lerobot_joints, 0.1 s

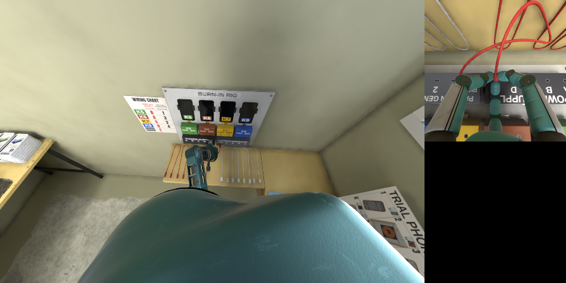R joints 20 6 95 -39 -86 -33, 479 -245 103, 61 -42 -67, 77 53 37, 9, tips 0 -12 152, 12 7 151, -12 7 151. Torso joints 774. Base. Head -30 57. Camera 90 -34 855, 47 -27 -84, -49 -87 0
{"j1.pos": 19.6, "j2.pos": 5.6, "j3.pos": 94.5, "j4.pos": -39.2, "j5.pos": -86.3, "j6.pos": -32.8, "grip.pos": 6, "thumb_x.pos": 0.0, "thumb_y.pos": -11.5, "thumb_z.pos": 151.9, "index_x.pos": 11.7, "index_y.pos": 6.7, "index_z.pos": 151.2, "middle_x.pos": -12.1, "middle_y.pos": 7.0, "middle_z.pos": 150.9, "t1.pos": 773.6, "forward.pos": 0.0, "left.pos": 0.0, "turn_left.pos": 0.0, "pan.pos": -29.6, "tilt.pos": 57.3}

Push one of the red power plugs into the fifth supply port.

{"j1.pos": 19.6, "j2.pos": 5.6, "j3.pos": 94.5, "j4.pos": -39.2, "j5.pos": -85.9, "j6.pos": -32.5, "grip.pos": 0, "thumb_x.pos": 1.0, "thumb_y.pos": -0.5, "thumb_z.pos": 145.9, "index_x.pos": -0.3, "index_y.pos": -5.3, "index_z.pos": 142.1, "middle_x.pos": -5.1, "middle_y.pos": 4.0, "middle_z.pos": 146.9, "t1.pos": 773.6, "forward.pos": 0.3, "left.pos": 0.0, "turn_left.pos": 0.0, "pan.pos": -29.5, "tilt.pos": 57.3}
